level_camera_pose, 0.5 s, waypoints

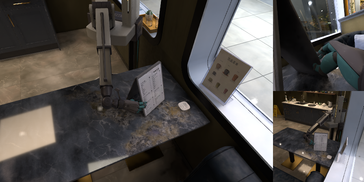R 69 901 716, 71 48 51, 69 -34 -64, 23, tips 15 29 121, 24 68 123, 6 68 122, -9 32 78, -18 32 70. Camera 1024, 2 74 67, 100 -3 0
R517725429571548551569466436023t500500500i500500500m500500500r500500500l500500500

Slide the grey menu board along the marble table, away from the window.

R520727431571548551569466436016t500504500i500496500m500496500r500499498l501500499
